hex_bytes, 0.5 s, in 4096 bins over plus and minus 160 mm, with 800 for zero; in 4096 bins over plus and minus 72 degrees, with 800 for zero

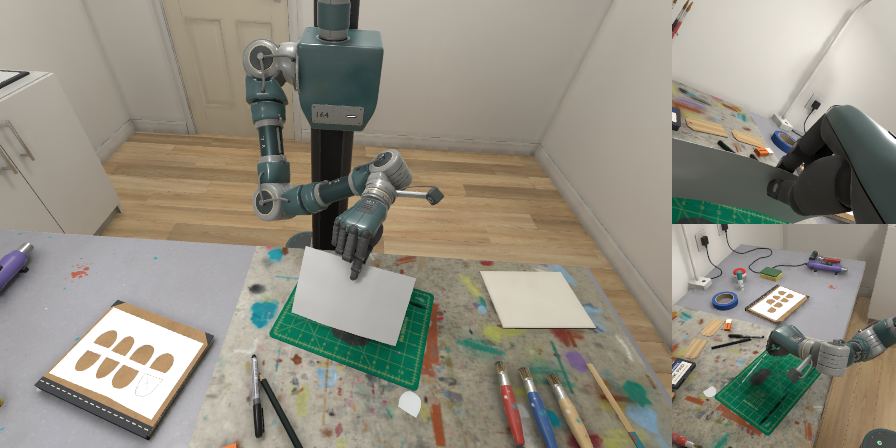R 53 481 383, -21 80 -56, -43 -59 -68, 0, tips 14 39 125, 17 52 126, 6 44 66, -10 41 59, -22 41 54. Camera 621, 3 69 73, 100 -4 0

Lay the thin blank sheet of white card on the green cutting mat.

81A6099208077F4807FF4800800800800800800800800800800800800800800800
